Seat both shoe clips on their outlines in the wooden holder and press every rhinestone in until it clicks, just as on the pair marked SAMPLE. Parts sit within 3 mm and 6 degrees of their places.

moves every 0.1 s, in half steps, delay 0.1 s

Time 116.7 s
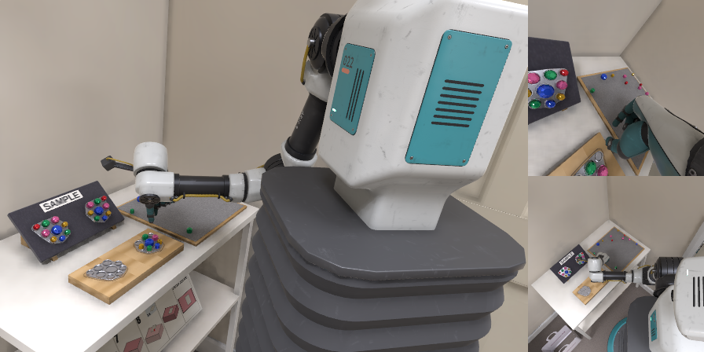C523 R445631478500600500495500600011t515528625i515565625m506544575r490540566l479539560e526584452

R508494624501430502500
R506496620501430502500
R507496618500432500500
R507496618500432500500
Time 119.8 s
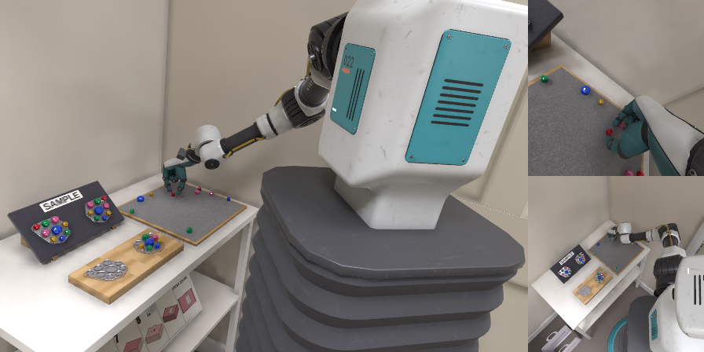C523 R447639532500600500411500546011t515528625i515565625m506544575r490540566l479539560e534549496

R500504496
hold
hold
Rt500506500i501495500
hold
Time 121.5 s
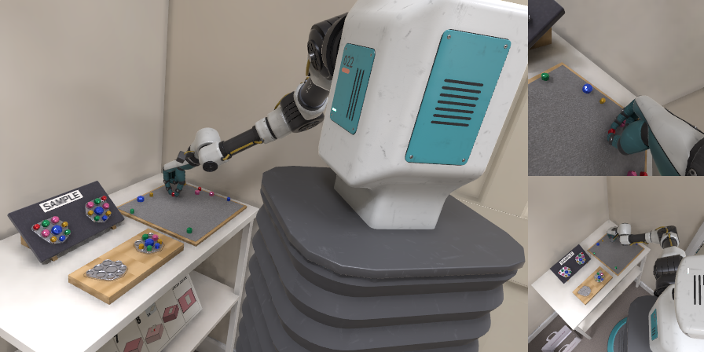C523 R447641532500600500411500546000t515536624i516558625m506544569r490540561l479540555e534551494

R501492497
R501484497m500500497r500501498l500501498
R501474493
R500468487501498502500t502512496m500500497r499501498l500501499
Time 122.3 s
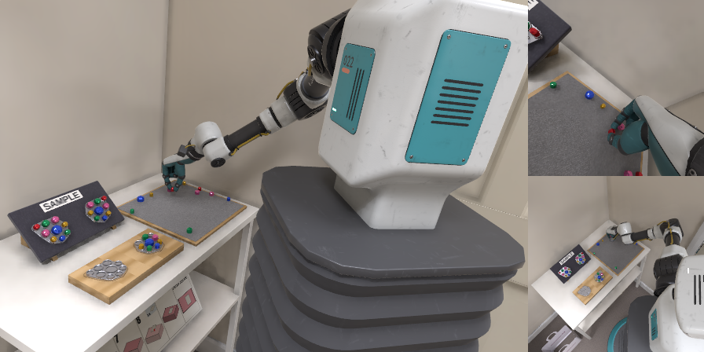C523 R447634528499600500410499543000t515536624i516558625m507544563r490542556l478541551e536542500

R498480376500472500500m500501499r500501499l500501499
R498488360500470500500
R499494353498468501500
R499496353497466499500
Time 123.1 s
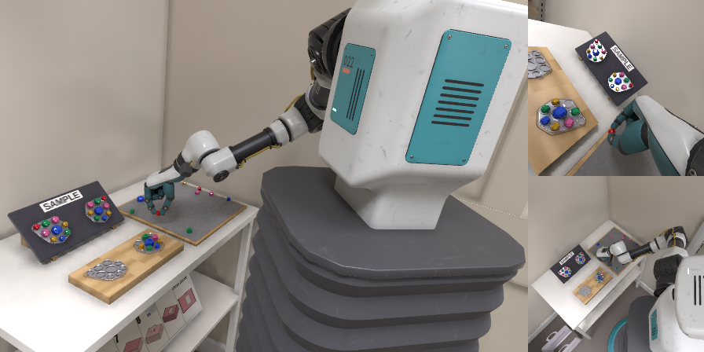C523 R447631478499600501400499505000t515536624i516558625m507545562r490543555l478542551e544552493

R497502446499488498500
R497508470500492500500
R498518486
R499524494
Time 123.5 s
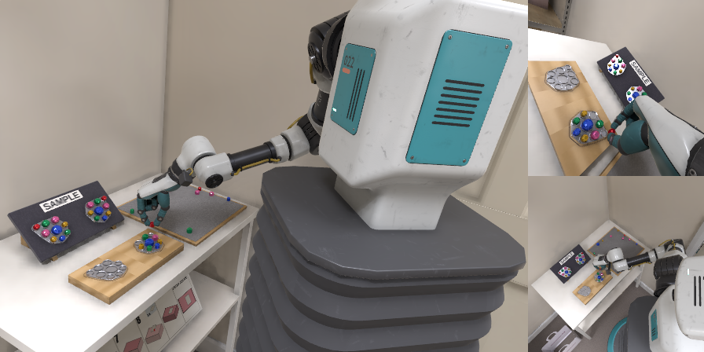C523 R446631465500600500400500495000t515536624i516558625m507545562r490543555l478542551e546562485

R498520496
R499510498t503511496
hold
hold
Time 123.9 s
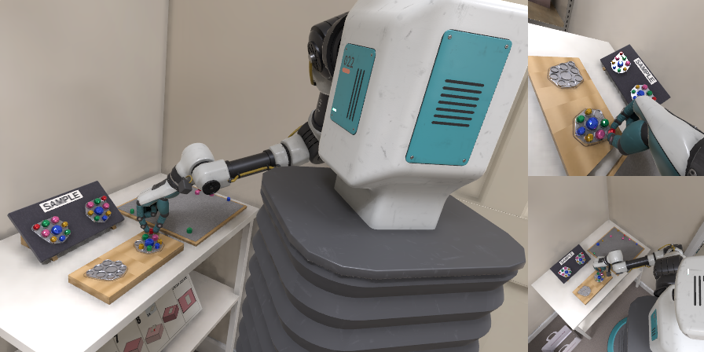C523 R447636465500600500400500495000t515536624i516558625m507545562r490543555l478542551e547566481

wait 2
R499498498
R497500499
hold
R499498498
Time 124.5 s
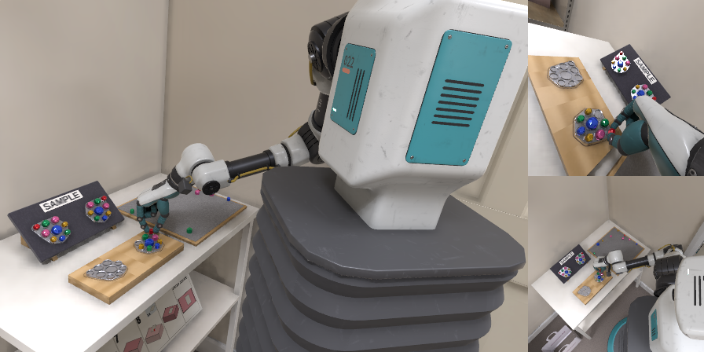C523 R446636465500600500400500494000t515536624i517558625m507545562r490543555l478542551e547566481

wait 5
R497500499
R497502499499500498500
R498504496
R499504498
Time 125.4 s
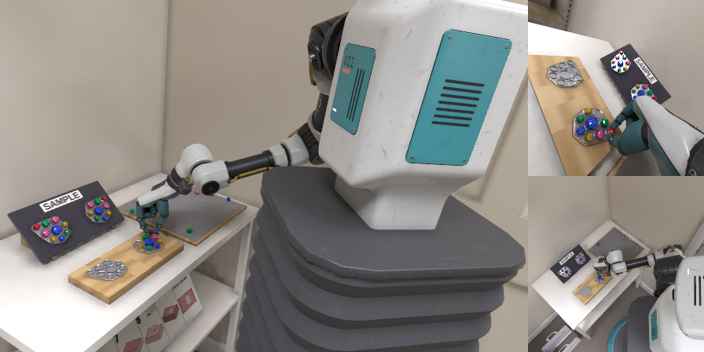C523 R446636465500600500400500494000t515536624i517558625m507545562r490543555l478542551e547567481

R499502498
R499500498
hold
hold
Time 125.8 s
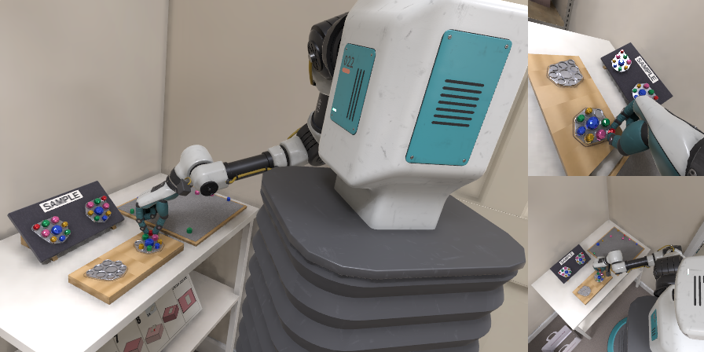C523 R446637465500600500400500495000t515536624i517558625m507545562r490543555l478542551e547567480

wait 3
Rt502506498i501494498
Rt501500500i500499500
Rt500498500i500502500
Rt500496500i500504500
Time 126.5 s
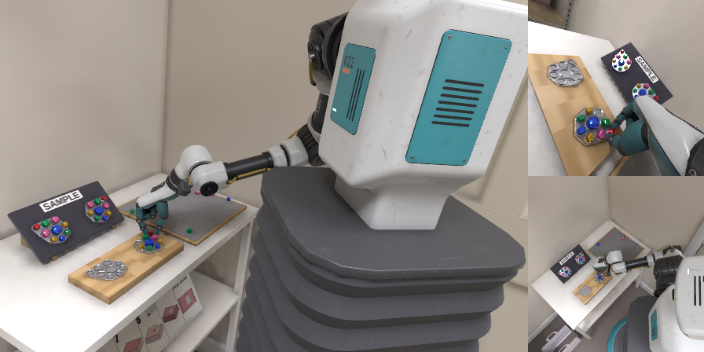C523 R446637465500600500400500495002t516534624i517558626m507545562r490543555l478542551e547567480

Rt500494500i499506500m500500502r500499502l500499501
Ri499506500m500497504r500498506l501497503
Ri499503500m500500505r500499505l500499504
Rm500498506r500499503l501499503
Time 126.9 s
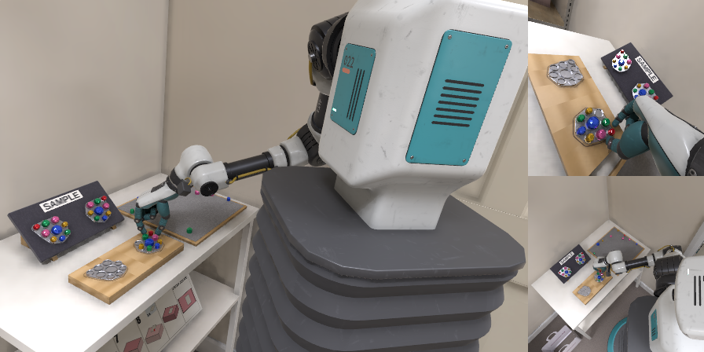C523 R446637465500600500400500495010t515529624i516565625m507543565r490541559l478540553e547567480

Rm500500507r500500502l501499506
Rr500500502
Rm499501503r500500502
Rm499501502r500500502
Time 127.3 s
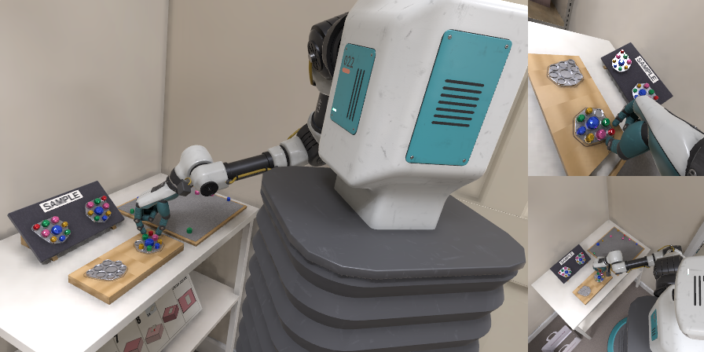C523 R446637465500600500400500495011t515528624i516565626m506543573r490541563l479539559e547567480

Rr500500502
R499494498t500498500i500502500m500500501r500500502
R499480498r500500502
R500466500
R502468510500506500500
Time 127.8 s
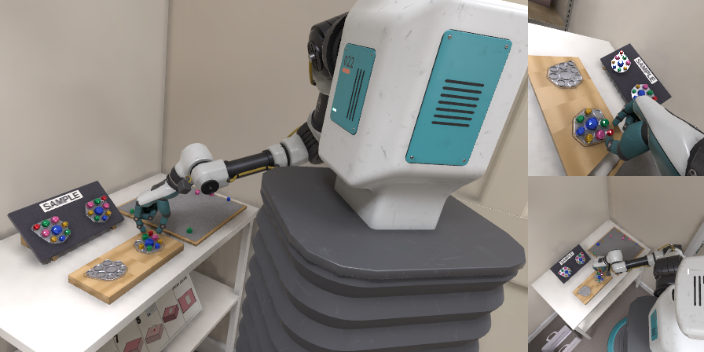C523 R446635465500600500400500495014t515527624i516567626m506543574r490540566l479539559e546566481

R507478525500514500500
R513490553500526500500
R521496580500538500500i499500500
R529508608500548500500
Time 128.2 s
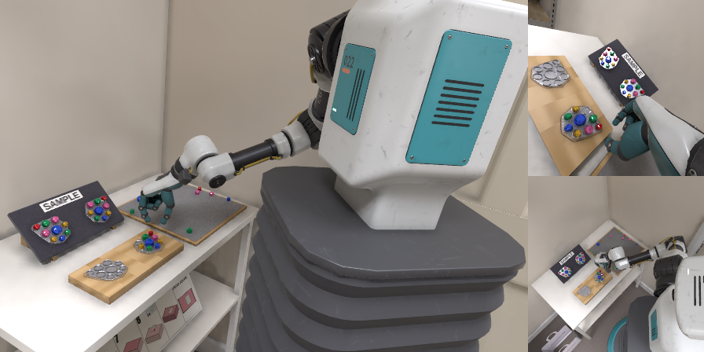C523 R448632471500600500400500504014t515526624i516567626m506543574r490541566l479539559e546559488

R534516627500554500500
R537516639500556500500
R537510644500554500500
R539504647502550499500
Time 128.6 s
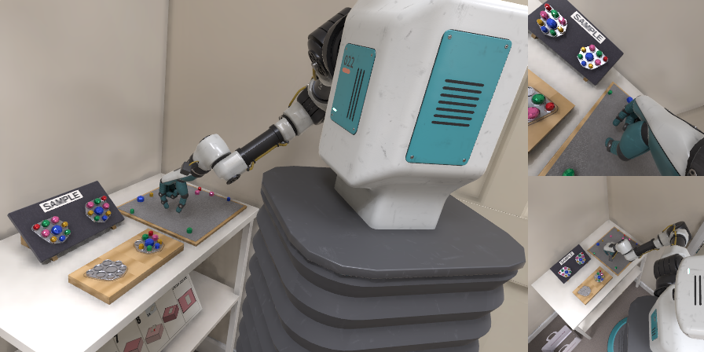C523 R455635499500600499409501542014t515526624i515567626m506543574r490541566l479539559e545545498

R538502645502544499500
R537498635501538502500
R533496621501532502500
R526494596502522499500
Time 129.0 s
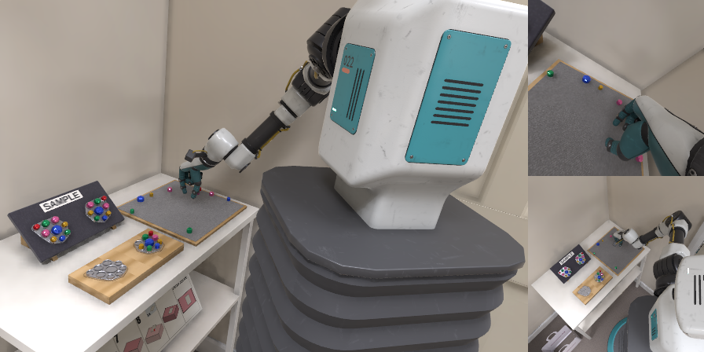C523 R461636524500600499423500564014t515526624i515567626m506543574r490541566l479539559e540534503

R518494569502514499500
R513500543502510499500
R510504522
R503502507
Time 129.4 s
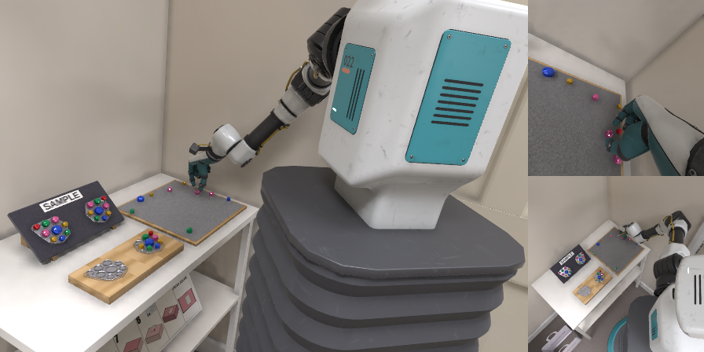C523 R465637541500600500432500573014t515526624i515567626m506543574r490541566l479539559e540534503

hold
R501496497
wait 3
R500494496
R502492495
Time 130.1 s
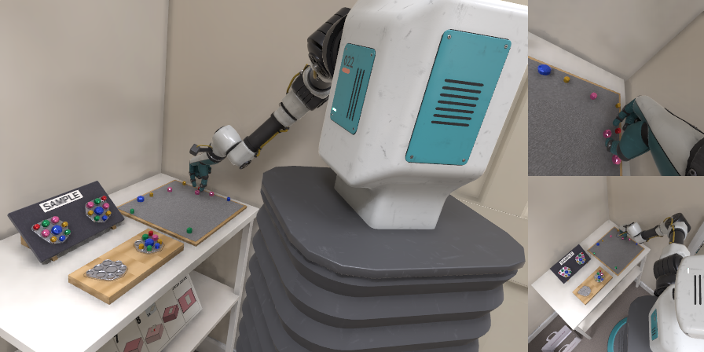C523 R466637542500600500432500573014t515526624i515567626m506543574r490541566l479539559e540536502

hold
R500494496500500500500
hold
R501494497
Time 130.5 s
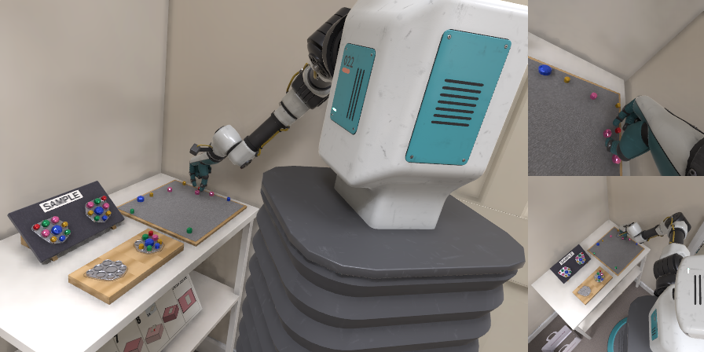C523 R466637541500600500432500573014t515526624i515567626m506543574r490541566l479539559e540536502

hold
hold
hold
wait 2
R501504497
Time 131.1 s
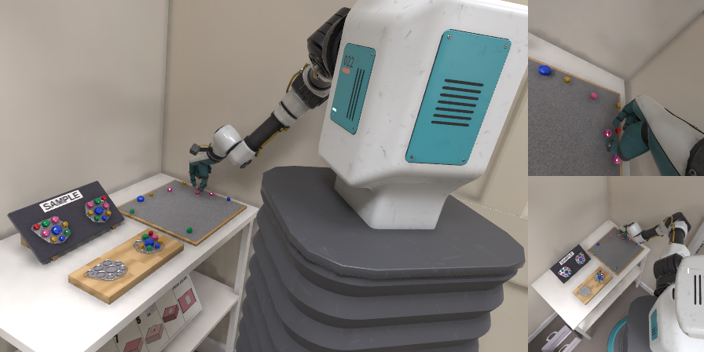C523 R466637541500600500432500573014t515526624i515567626m506543574r490541566l479539559e540536502

R503514497
R503518497
R501512497
R501504497
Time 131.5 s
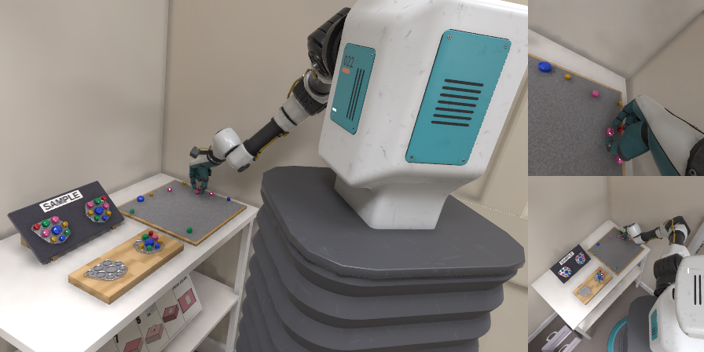C523 R466640541500600500432500573014t515526624i515567626m506543574r490541566l479539559e542541500

hold
R500496496
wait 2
Rt500504500i501494500
hold
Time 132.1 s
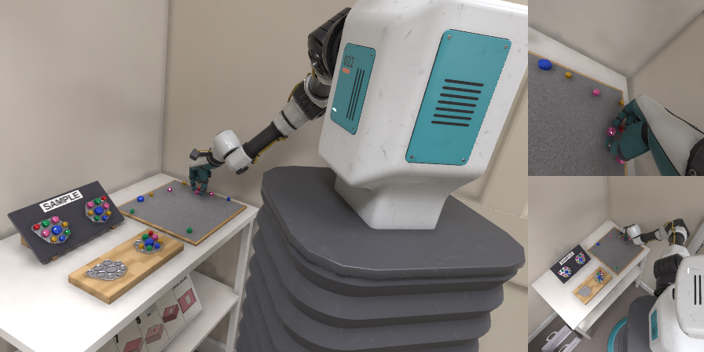C523 R466641541500600500432500573014t515526624i515567626m506543574r490541566l479539559e542543499

Rt500504500i501494500
Rt500504500i500494500
R501496497i500495500
Rt500501500i500498499
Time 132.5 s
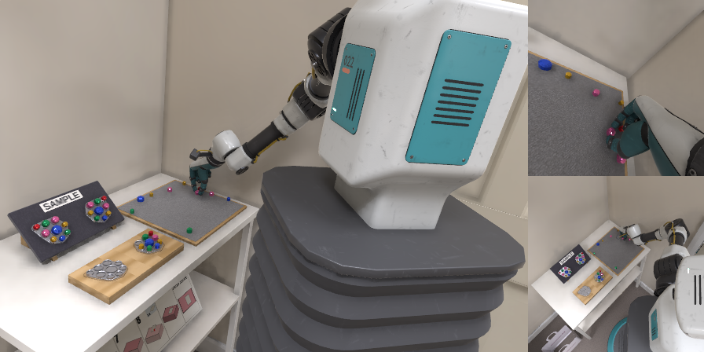C523 R466641541500600500432500573006t515531624i516560626m506543574r490541566l479539559e542543499

Rt500503499i501495498
Rt500508498i501491497m500500497r500500498l500501498
Rt501511496i502489496r500500497l501500497
Rt501511497m500500497l501500497
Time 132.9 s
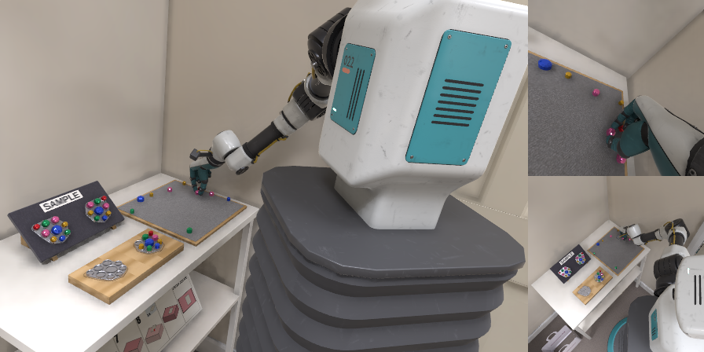C523 R466641541500600500432500573005t515531624i516558625m506544574r490541565l479539559e542543499

Rt501512497i502489497m500500497r500500497l501500497
Rm500500497r500500497
R501486497t501511497m500500497l500500498
R500478496m500500497r500500497l500500498
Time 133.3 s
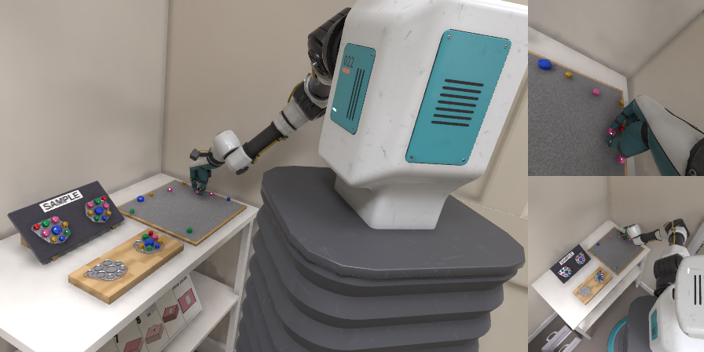C523 R466641541500600500432500573004t515532624i516558626m506544569r490540561l479539555e542543499

R493470490500494500500
R489468481500486500500m500500497r500501497l500501498
R480474465500470500500
R472484449500456500500i501489496m500500497
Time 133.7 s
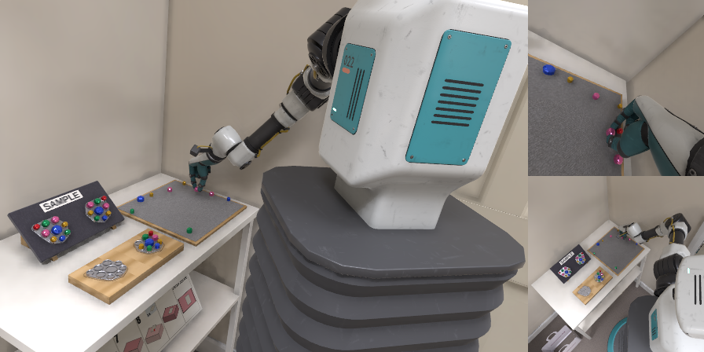C523 R465637540500600500429500570004t515532624i516558626m506544566r490540558l479540553e540535502

R463492433500444500500m500501498r500501499l500501499
R460494426500438500500
R464494431500442500500
R474492444500452500500m500500499r499501499l500501499
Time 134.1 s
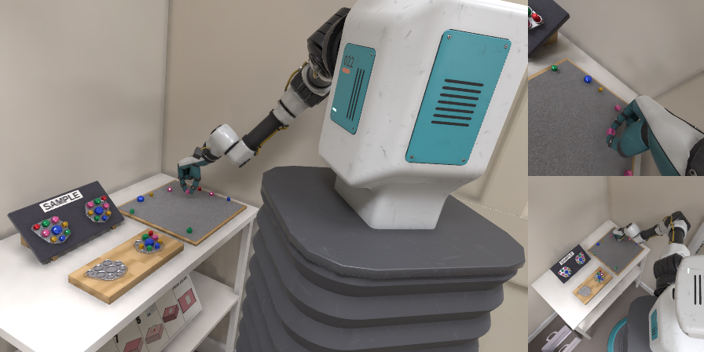C523 R458636529500600500409500541004t515532624i516558626m506545563r490542557l478541551e539535503

R479494450500458500500
R480494452500460500500
R479494450500460500500
R481494449500460500500
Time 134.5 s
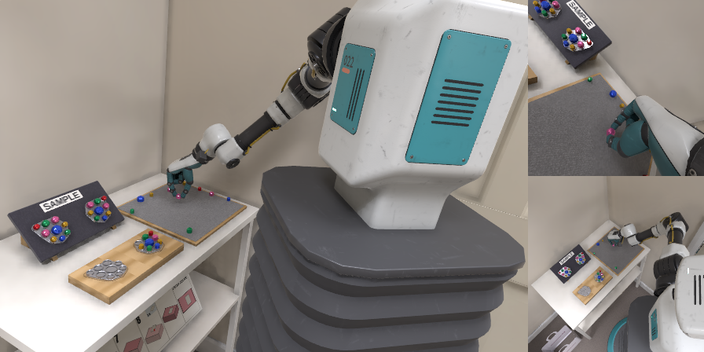C523 R453636519500600500401500512004t515532624i516558626m506545563r490542556l478542551e538536502

R483494448500460500500
R486494449502460499500
R485494448502458499500
R485494443500456500500
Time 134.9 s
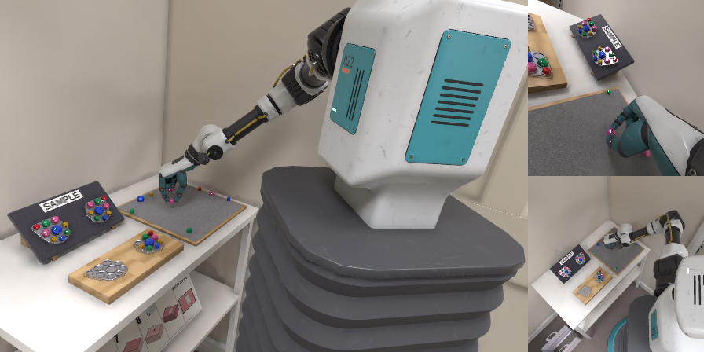C523 R449636510500600500401500485004t515532624i516558626m506545563r490543556l478542551e533535503

R484494435499452498500
R480492417499436498500
R475488402500424500500
R476480394500416500500
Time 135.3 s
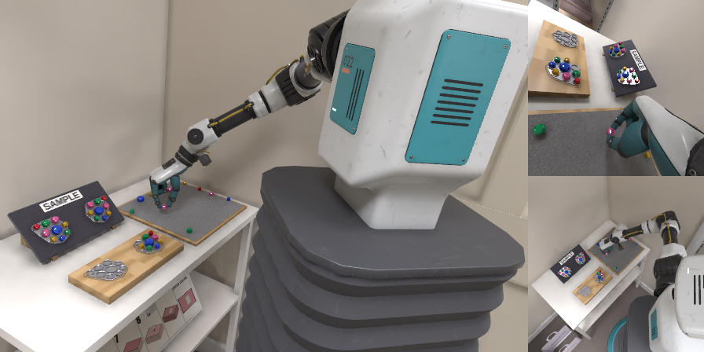C523 R446635497500600500412500452004t515532624i516558626m506545563r490543556l478542551e529537502

R481476392500416500500
R486480392500416500500
R489488395500418500500
R492494400500424500500
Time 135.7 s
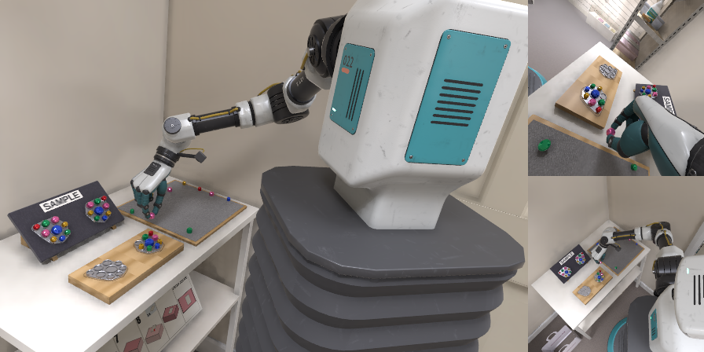C523 R442632476500600500453500412004t515532624i516558626m506545563r490543556l478542551e523550494

R495496412499434498500
R499496430499448498500
R501498449501462497500
R503504468502476499500
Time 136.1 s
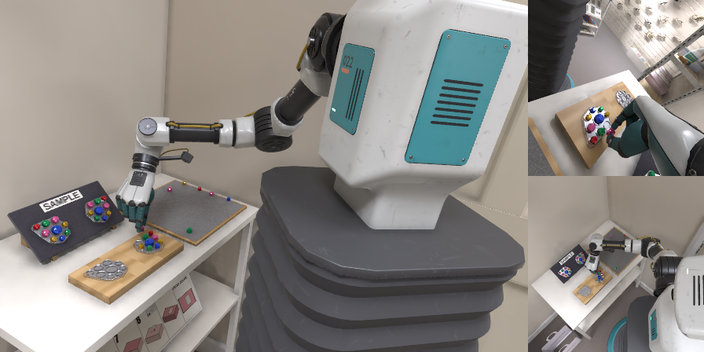C523 R441631458500600499498499400004t515532624i516558626m506545563r490543556l478542551e515564480

R502510481500486500500
R503518492
R503520497
R502512499
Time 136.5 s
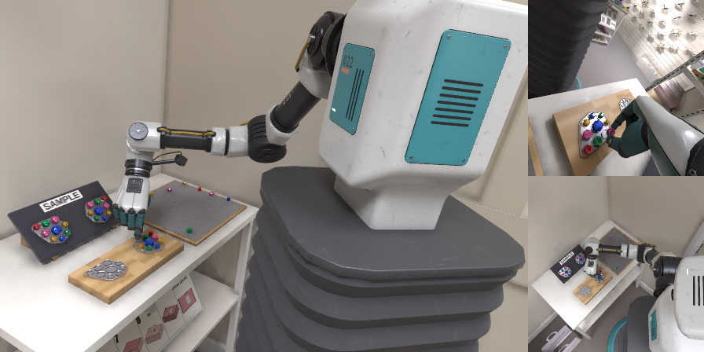C523 R441634454500600500510500400004t515532624i516558626m506545563r490543556l478542551e513569474

hold
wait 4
R500498500
hold
R500498500
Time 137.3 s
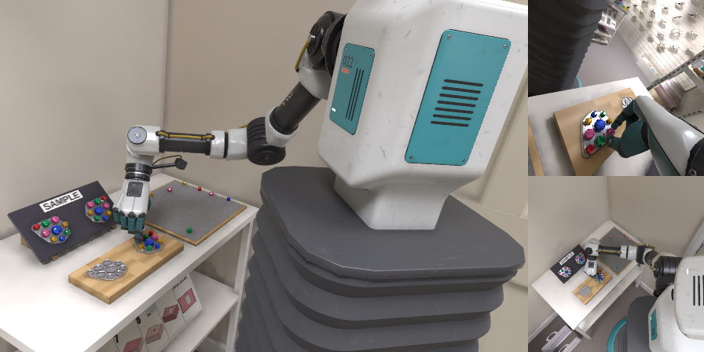C523 R441636454500600500510500400004t515532624i516558626m506545563r490543556l478542551e512569473

R502498499
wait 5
R500500496
R500502496
R500502496
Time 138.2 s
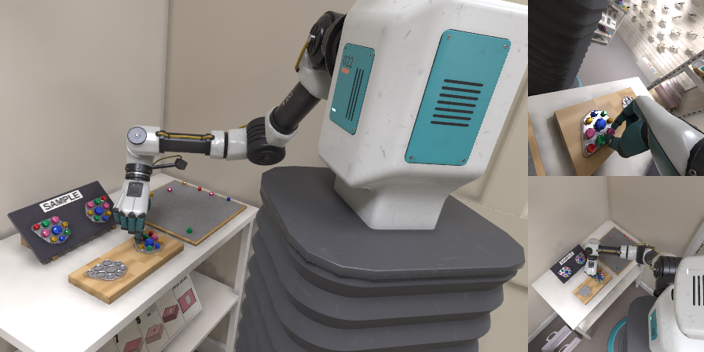C523 R441636454500600500510500400004t515532624i516558626m506545563r490543556l478542551e512569473

R499502498
R499502498
hold
R501500497
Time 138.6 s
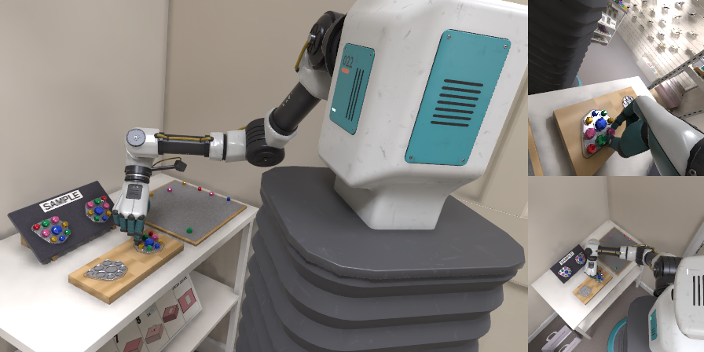C523 R441637454500600500510500400004t515532624i516558626m506545563r490543556l478542551e512570472

hold
hold
hold
hold
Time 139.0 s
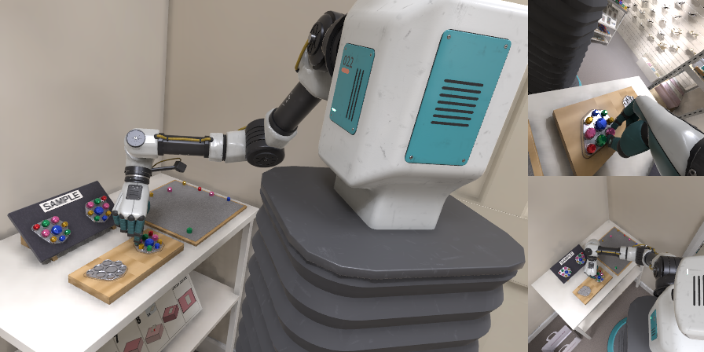C523 R441637454500600500510500400004t515532624i516558626m506545563r490543556l478542551e512570472

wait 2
Rt500506498i501494498
Rt501500500i500499500
Rt500498500i500502500
Rt500496500i499504500
Rt500496500i499504500
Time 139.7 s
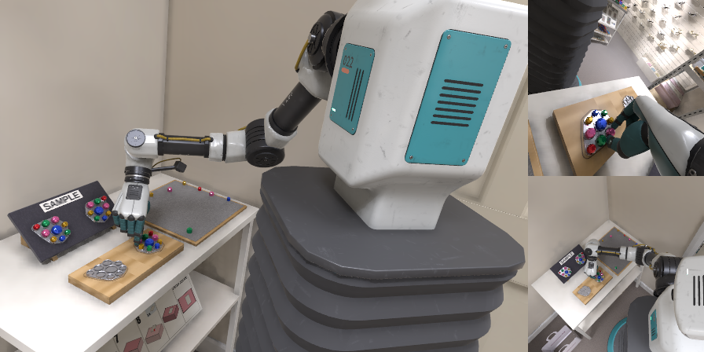C523 R441637454500600500510500400006t515530624i516559626m506545563r490543556l478542551e512570472

hold
Ri500502500
hold
hold
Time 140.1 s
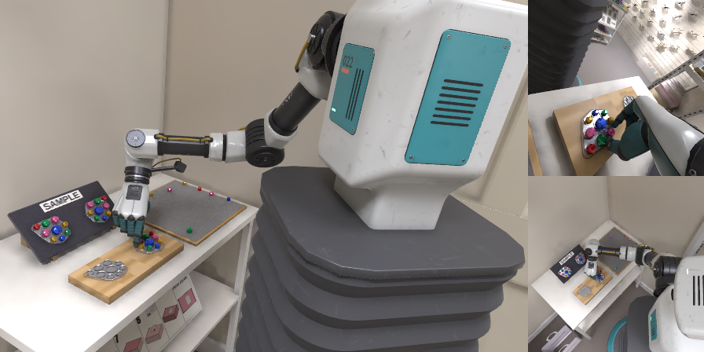C523 R441638454500600500510500400012t515527624i515563626m506545563r490543556l478542551e512570472

hold
hold
R501498497
hold
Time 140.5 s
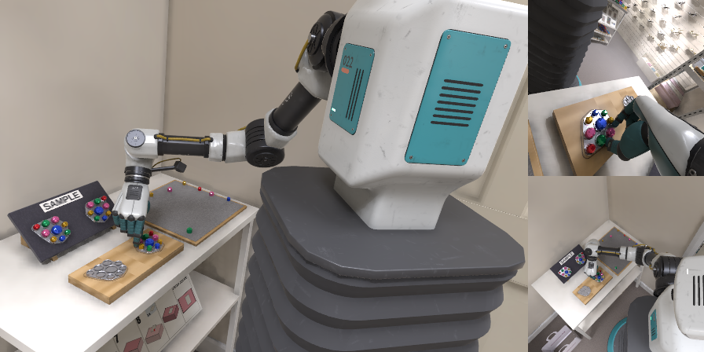C523 R441638454500600500510500400012t515527624i515563626m506545562r490543556l478542551e512570472

R501496497
R501496497
hold
hold
